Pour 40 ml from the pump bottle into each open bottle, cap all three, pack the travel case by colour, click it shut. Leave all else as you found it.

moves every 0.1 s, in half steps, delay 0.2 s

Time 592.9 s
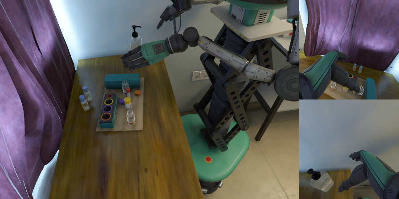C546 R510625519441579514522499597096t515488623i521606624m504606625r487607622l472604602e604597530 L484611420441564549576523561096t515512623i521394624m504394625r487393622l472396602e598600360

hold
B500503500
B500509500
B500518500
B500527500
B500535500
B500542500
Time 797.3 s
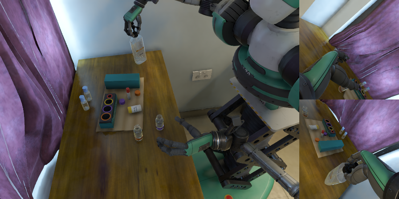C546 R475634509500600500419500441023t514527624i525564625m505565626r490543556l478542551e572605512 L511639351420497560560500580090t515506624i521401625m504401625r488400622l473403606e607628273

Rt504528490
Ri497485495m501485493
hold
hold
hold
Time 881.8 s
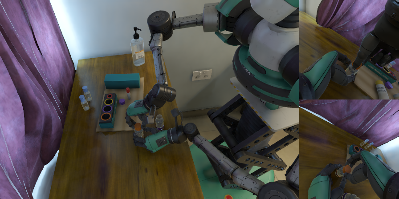C546 R482665376500600500404500529020t513528624i523562625m506563625r490543556l478542551e508599452 L482676375436543564571500570027t515477624i523435626m507435626r490457555l478458551e579641295

Lt508472492m499517492
hold
hold
hold
hold
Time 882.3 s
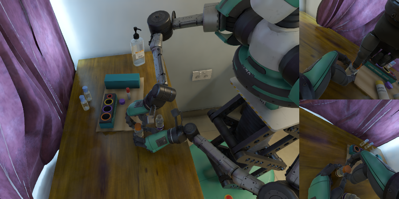C546 R482665376500600500404500529020t513528624i523562625m506563625r490543556l478542551e508599452 L482676375436543564571500570027t515477624i523435626m507436626r490457555l478458551e579641295

hold
hold
hold
hold
hold
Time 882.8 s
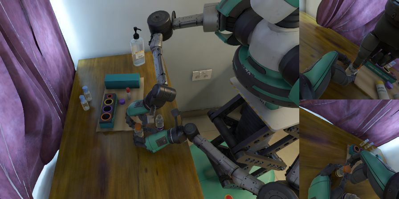C546 R482665376500600500404500529020t513528624i523562625m506563625r490543556l478542551e508599452 L482676375436543564571500570027t515477624i523435626m507436626r490457555l478458551e579641295

hold
hold
hold
hold
hold
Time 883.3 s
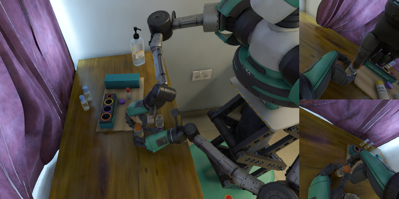C546 R482665376500600500404500529020t513528624i523562625m506563625r490543556l478542551e508599452 L482676375436543564571500570027t515477624i523435626m507436626r490457555l478458551e579641295

hold
hold
hold
hold
hold
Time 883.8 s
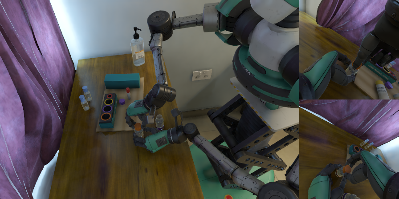C546 R482665376500600500404500529020t513528624i523562625m506563625r490543556l478542551e508599452 L482676375436543564571500570027t515477624i523435626m507436626r490457555l478458551e579641295

hold
hold
hold
hold
hold
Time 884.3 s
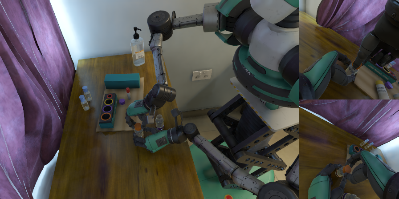C546 R482665376500600500404500529020t513528624i523562625m506563625r490543556l478542551e508599452 L482676375436543564571500570027t515477624i523435626m507436626r490457555l478458551e579641295

hold
hold
hold
hold
hold
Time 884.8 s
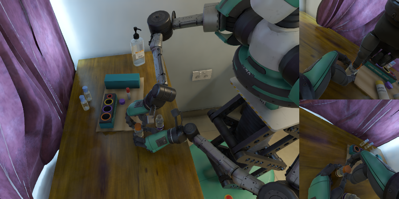C546 R482665376500600500404500529020t513528624i523562625m506563625r490543556l478542551e508599452 L482676375436543564571500570027t515477624i523435626m507436626r490457555l478458551e579641295

hold
hold
hold
hold
hold
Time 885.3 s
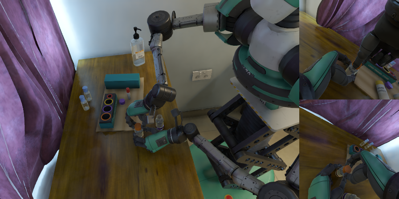C546 R482665376500600500404500529020t513528624i523562625m506563625r490543556l478542551e508599452 L482676375436543564571500570027t515477624i523435626m507436626r490457555l478458551e579641295

hold
hold
R498500499500472500500
R499498498500446500500
R500498500500460500500
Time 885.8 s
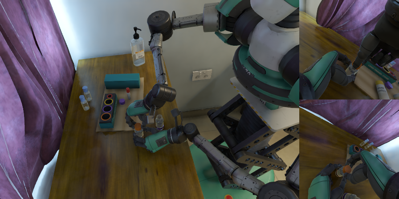C546 R482665376500600500403500526020t513528624i523562625m506563625r490543556l478542551e508599452 L482676375436543564571500570027t515477624i523435626m507436626r490457555l478458551e579641295

hold
hold
R500498500500502500500
R500498500i498486496m500490496
hold
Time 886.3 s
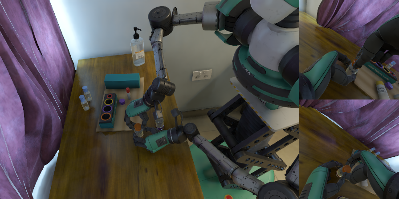C546 R482665376500600500400500502020t517528624i523563625m505561624r490543556l478542551e509597459 L482676375436543564571500571026t517477624i523435626m507436626r490457555l478458551e579641295

hold
Lt503472492i499518493m498516492
hold
R500500500t509526490i497485495m500489495
Lm500513493
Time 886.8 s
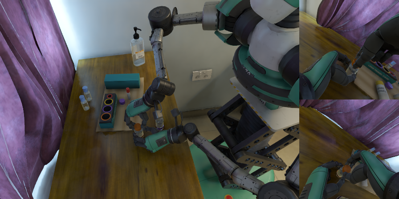C546 R482664376500600500400500502020t518528624i524564626m506562625r490543556l478542551e509597459 L482676375436542564571500571026t518478624i524435626m506437625r490457555l478458551e579641295

hold
hold
Lt502471491i497517494m500513494
hold
hold
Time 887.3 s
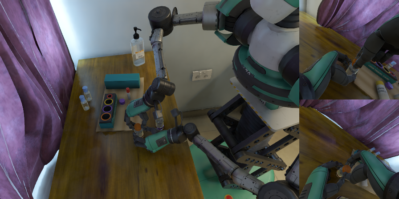C546 R482664376500600500400500502020t518528624i524564626m506562625r490543556l478542551e509597459 L482676375436543564571500571026t518478624i525436626m505438625r490457555l478458551e579641295

Rt508526490
Rt506520494i498489497m500492497 Lt501478495i498513496m500510496
Rt502507498i499496499m500497499 Lt500493499i499504499m500504499
Rt500499500i500501500m500501500 Lt500501500i500499500m500499500
Rt501499500i500501500m500501500 Lt500501500i500499500
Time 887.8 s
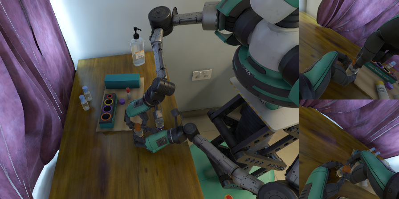C546 R482664376500600500400500502020t517528624i524564626m506562625r490543556l478542551e509597459 L482676375436543564571500571026t517478624i525435626m505437625r490457555l478458551e579641295

Rt502499500i500502500m500502500 Lt500501500i500498500m500498500
Rt502499500i500503500m500502500 Lt500502500i500498500
Rt501495500i500506500m500506500r500499501l500499501 Lt500505500i500493500m500493500r500501501l500501501
Rt499491500i500511500m500512500r501497503 Lt499510499i499488499m500487499r500501502
Rt498487500i500514499m500516500r500498506l501498505 Lt498513500i499484499m501483500r500502506l500501504
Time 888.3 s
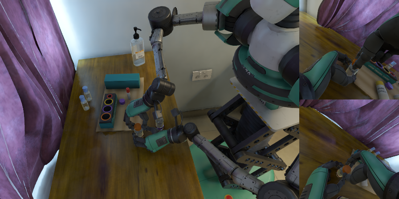C546 R482664376500600500400500503028t518524624i524568626m506566625r490542556l478542551e509598459 L482676375435543563570500571034t517482625i525431626m505433625r490457556l478458551e579641295

Rt498484500i500516499m500517500r500499504l501499503 Lt498515500i499483499m501482500r500501504l501502506
Rt499487500i500513500m500514500r500500503l501499506 Lt499516500i500483500m501482500r500502507
Rt499492500i500508500r500500502 Lt500511500i500488500m500487500r500501505l500500503
Rr500500502l500499504 Lt500504500r500501504l500500502
Rr500500502l500500502 Lm500497500
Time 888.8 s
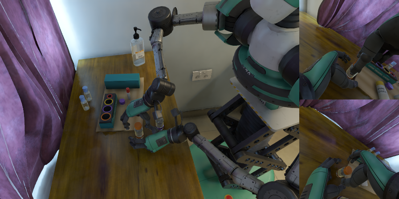C546 R482664376500600500400500503067t515506625i524588626m506587625r490540562l479540557e509598459 L482676375435543563570500571078t515501625i524407625m506409625r490460563l478461557e579641295

Rr500500502 Lr500500501
Rr500500502 Ll501500501
Rr500500502
hold
R500496500 L502496499l500501501
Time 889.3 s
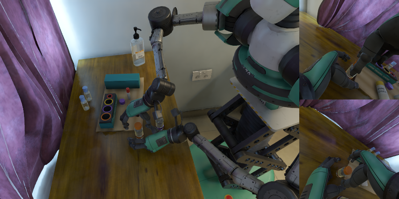C546 R482664376500600500400500503071t515504625i524589625m506589625r490540565l478539560e509598459 L482676375435543563570500571084t515503625i524404625m506404625r490460566l479460559e579641295

R500476500 L514480487
R496454507500494500500e500472515 L528464475502500501500e517480461
R484456535501474498500 L540452474509506507500
R471470567501452498500 L552448485515516513500
R461486587501440498500 L561456498517524515500
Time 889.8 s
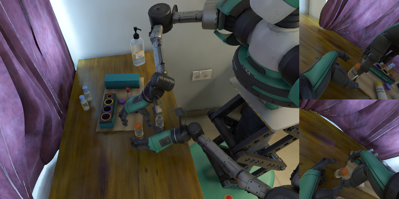C546 R480657379500600500400500494071t515504625i524589625m506589625r490540566l478539560e510593465 L487669371436540566571500570084t515503625i524404625m506404625r490460566l479461560e582638288

R459496595501434498500 L566472508513528512500
R459500595499432498500 L567494512501530502500
R458502592499434498500e557480570 L565514512491528493500
R459500586500438500500e546480550 L547522509486522492500
R462498579500444500500 L531522507484516491500
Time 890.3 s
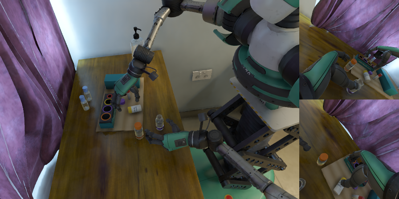C546 R469656403501600501421501439071t515504625i524589625m506589625r490540566l478539560e526589491 L505664373452533581586500551084t515503625i524404625m506404625r490460566l479461560e594631278

R465502573500446500500 L517514505488510492500
R468508570498444499500 L508508502495506496500
R472516563498440499500 L502502501
R480540542500436500500
R490562522500438500500
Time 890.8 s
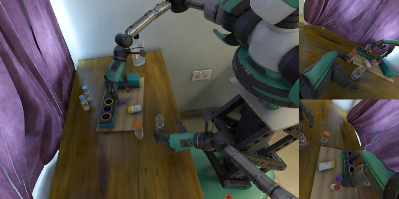C546 R460657422500600500457500410071t515504625i524589625m506589625r490540566l478539560e531589496 L510667374461542582590500543084t515503625i524404625m506404625r490460566l479461560e594628275

R496562507500450500500
R499546502500466500500
R502524501500482500500
hold
hold
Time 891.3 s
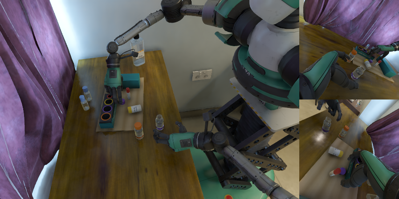C546 R458671426500600500501500400071t515504625i524589625m506589625r490540566l478539560e524597488 L510667374461542582590500543084t515503625i524404625m506404625r490460566l479461560e594628275

hold
hold
hold
hold
hold
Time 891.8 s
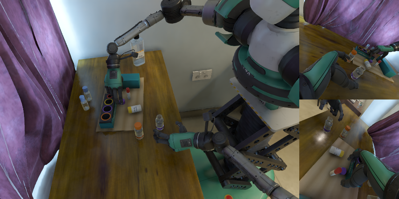C546 R458671426500600500501500400071t515504625i524589625m506589625r490540566l478539560e524597488 L510667374461542582590500543084t515503625i524404625m506404625r490460566l479461560e594628275

hold
hold
hold
hold
hold
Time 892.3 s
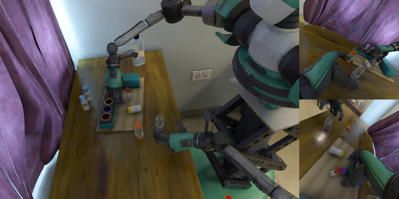C546 R458671426500600500501500400071t515504625i524589625m506589625r490540566l478539560e524597488 L510667374461542582590500543084t515503625i524404625m506404625r490460566l479461560e594628275

hold
hold
hold
hold
hold
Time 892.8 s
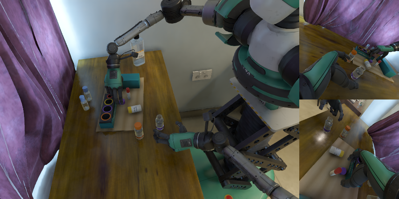C546 R458671426500600500501500400071t515504625i524589625m506589625r490540566l478539560e524597488 L510667374461542582590500543084t515503625i524404625m506404625r490460566l479461560e594628275

hold
hold
hold
hold
hold
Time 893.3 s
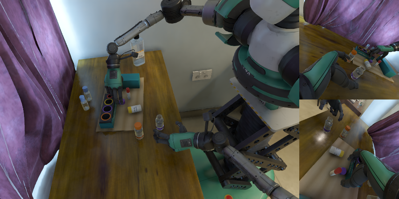C546 R458671426500600500501500400071t515504625i524589625m506589625r490540566l478539560e524597488 L510667374461542582590500543084t515503625i524404625m506404625r490460566l479461560e594628275

hold
hold
hold
hold
hold
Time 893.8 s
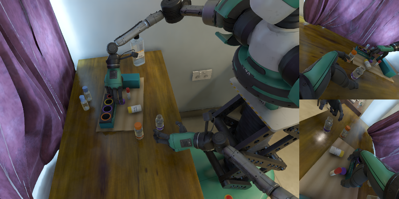C546 R458671426500600500501500400071t515504625i524589625m506589625r490540566l478539560e524597488 L510667374461542582590500543084t515503625i524404625m506404625r490460566l479461560e594628275

hold
hold
hold
hold
hold
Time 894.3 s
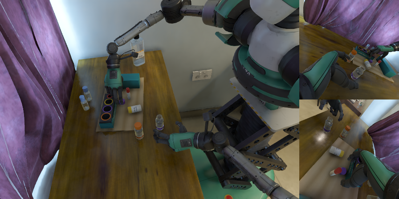C546 R458671426500600500501500400071t515504625i524589625m506589625r490540566l478539560e524597488 L510667374461542582590500543084t515503625i524404625m506404625r490460566l479461560e594628275

hold
hold
hold
hold
hold
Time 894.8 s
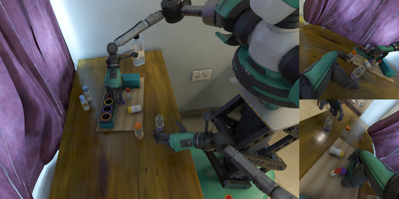C546 R458671426500600500501500400071t515504625i524589625m506589625r490540566l478539560e524597488 L510667374461542582590500543084t515503625i524404625m506404625r490460566l479461560e594628275

hold
hold
hold
hold
hold
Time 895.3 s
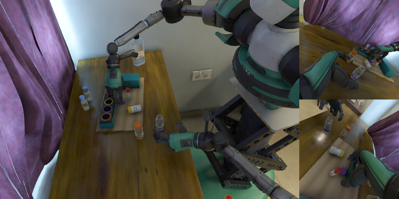C546 R458671426500600500501500400071t515504625i524589625m506589625r490540566l478539560e524597488 L510667374461542582590500543084t515503625i524404625m506404625r490460566l479461560e594628275

hold
hold
hold
hold
hold
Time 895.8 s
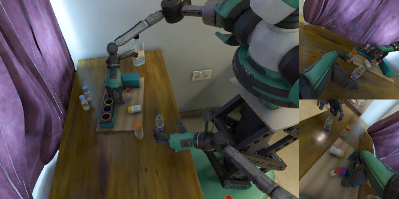C546 R458671426500600500501500400071t515504625i524589625m506589625r490540566l478539560e524597488 L510667374461542582590500543084t515503625i524404625m506404625r490460566l479461560e594628275

hold
hold
hold
hold
hold
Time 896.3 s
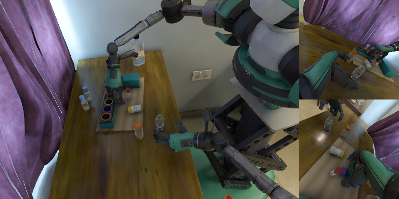C546 R458671426500600500501500400071t515504625i524589625m506589625r490540566l478539560e524597488 L510667374461542582590500543084t515503625i524404625m506404625r490460566l479461560e594628275

hold
hold
hold
hold
hold
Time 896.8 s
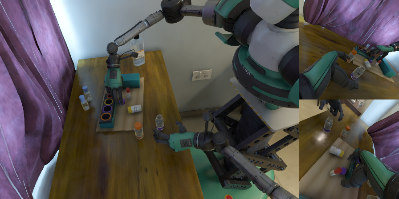C546 R458671426500600500501500400071t515504625i524589625m506589625r490540566l478539560e524597488 L510667374461542582590500543084t515503625i524404625m506404625r490460566l479461560e594628275

hold
hold
hold
hold
hold
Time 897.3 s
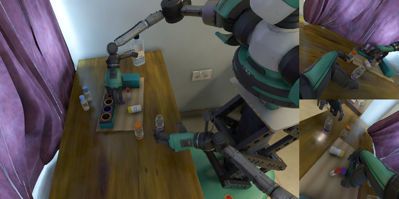C546 R458671426500600500501500400071t515504625i524589625m506589625r490540566l478539560e524597488 L510667374461542582590500543084t515503625i524404625m506404625r490460566l479461560e594628275

hold
hold
hold
hold
hold
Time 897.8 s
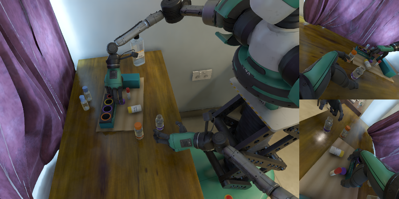C546 R458671426500600500501500400071t515504625i524589625m506589625r490540566l478539560e524597488 L510667374461542582590500543084t515503625i524404625m506404625r490460566l479461560e594628275

hold
hold
hold
hold
hold
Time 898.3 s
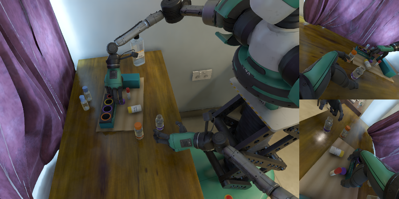C546 R458671426500600500501500400071t515504625i524589625m506589625r490540566l478539560e524597488 L510667374461542582590500543084t515503625i524404625m506404625r490460566l479461560e594628275

hold
hold
hold
hold
hold
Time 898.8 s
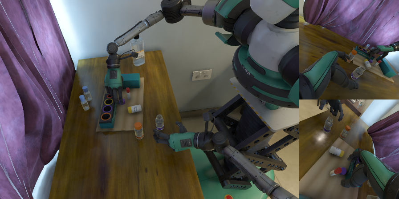C546 R458671426500600500501500400071t515504625i524589625m506589625r490540566l478539560e524597488 L510667374461542582590500543084t515503625i524404625m506404625r490460566l479461560e594628275

hold
hold
hold
hold
hold
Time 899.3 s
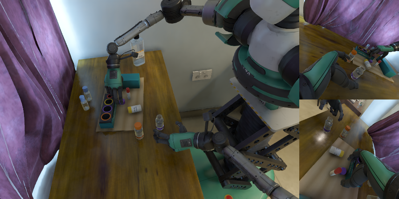C546 R458671426500600500501500400071t515504625i524589625m506589625r490540566l478539560e524597488 L510667374461542582590500543084t515503625i524404625m506404625r490460566l479461560e594628275

hold
hold
hold
hold
hold
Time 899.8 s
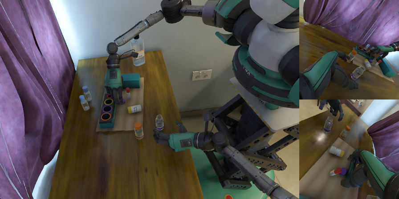C546 R458671426500600500501500400071t515504625i524589625m506589625r490540566l478539560e524597488 L510667374461542582590500543084t515503625i524404625m506404625r490460566l479461560e594628275

hold
hold
hold
hold
hold
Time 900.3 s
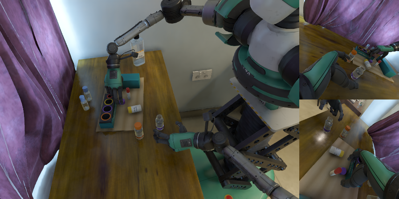C546 R458671426500600500501500400071t515504625i524589625m506589625r490540566l478539560e524597488 L510667374461542582590500543084t515503625i524404625m506404625r490460566l479461560e594628275

hold
hold
hold
hold
hold
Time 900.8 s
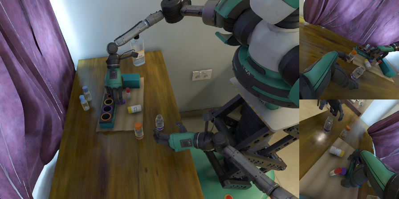C546 R458671426500600500501500400071t515504625i524589625m506589625r490540566l478539560e524597488 L510667374461542582590500543084t515503625i524404625m506404625r490460566l479461560e594628275

hold
hold
hold
hold
hold
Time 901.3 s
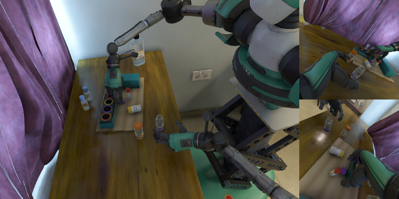C546 R458671426500600500501500400071t515504625i524589625m506589625r490540566l478539560e524597488 L510667374461542582590500543084t515503625i524404625m506404625r490460566l479461560e594628275

hold
hold
hold
hold
hold
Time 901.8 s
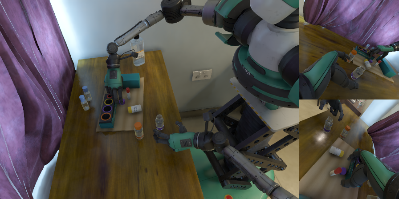C546 R458671426500600500501500400071t515504625i524589625m506589625r490540566l478539560e524597488 L510667374461542582590500543084t515503625i524404625m506404625r490460566l479461560e594628275

hold
hold
R499504502500488500500t500504500i500495500m500495500e491498489 L493510519t500496500i500505500m500505500
R499512502500478500500 L483522537
R498524501500478500500t500504500i500495500m500495500 L479528544t500496500i500505500m500505500
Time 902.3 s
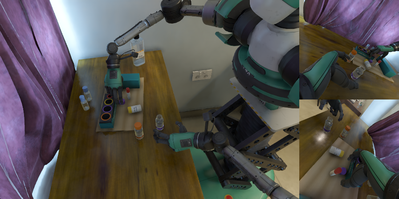C546 R458671426500600500504500400069t515505625i524588625m506589625r490540566l478539560e523597487 L510668376461542582590500543082t515502625i524405625m506405625r490460566l479461560e592629277

R499532502500484500500t500504500i500495500m500495500 L479528544t500496500i500505500m500505500
R499532502t500504500i500495500m500495500 L482524541t500496500i500505500m500505500
R501526502i500495500m500495500 L485520531t500496500i500505500m500505500
R500514500t500504500i500495500m500495500 L493510517t500496500i500505500m500505500
Rt500504500i500495500m500495500 L498502506t500496500i500505500m500505500
